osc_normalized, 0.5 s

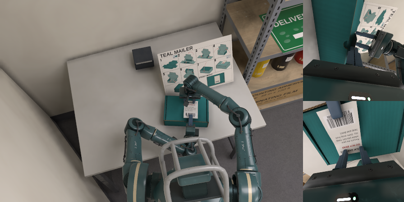R 560 12 890, 0 0 -100, -1 100 0, 36. L 462 2 892, 99 -1 -16, 16 0 99, 0. Base. Camera -157 45 2324, 44 11 -89, 9 -99 -8

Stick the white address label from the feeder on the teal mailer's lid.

[-0.002, 0.000, 0.004, 0.000, 0.000, 0.000, 0.35, -0.009, 0.001, 0.023, 0.007, -0.002, -0.001, 0.74, 0.000, 0.000, 0.000]
